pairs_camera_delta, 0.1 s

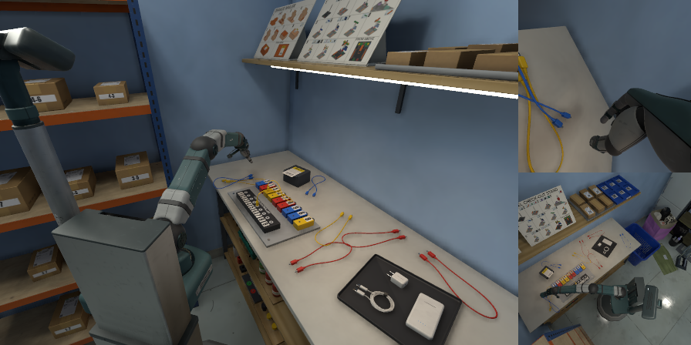R -54 -78 1490, 46 68 57, -24 -52 82, 17, tips 15 25 124, 15 69 126, 7 44 74. Base. Camera 742, -3 -89 -45

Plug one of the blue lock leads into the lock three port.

position x=-1 y=+24 z=+26 rotation rx=-1.4 ry=-1.6 rz=-4.5 grip=+1 thumb thumb_x=+0 thumb_y=+0 thumb_z=+0 index index_x=+0 index_y=+0 index_z=+0 middle middle_x=+0 middle_y=+0 middle_z=+0
